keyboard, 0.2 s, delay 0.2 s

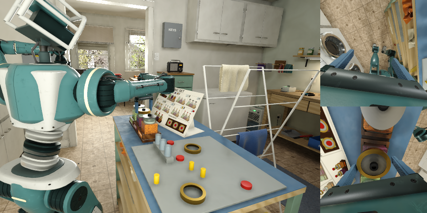R -95 328 1146, 0 100 0, -75 0 -66, 100. L -566 182 1074, 0 100 0, 97 0 -25, 110. Base. Camera 469, 1 25 97, 100 -3 0

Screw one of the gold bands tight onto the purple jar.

R> q11
